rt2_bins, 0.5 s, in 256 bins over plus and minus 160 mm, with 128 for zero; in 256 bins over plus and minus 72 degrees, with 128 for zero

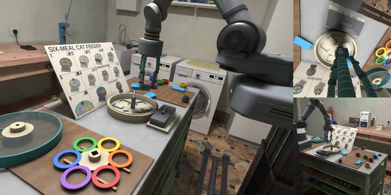R 495 -4 154, 1 0 -100, -86 52 -1, 56. Base. Camera 212 685 409, 33 -86 -39, -90 -41 13

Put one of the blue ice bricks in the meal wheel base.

0 134 152 63 128 128 127 155 128 128 128
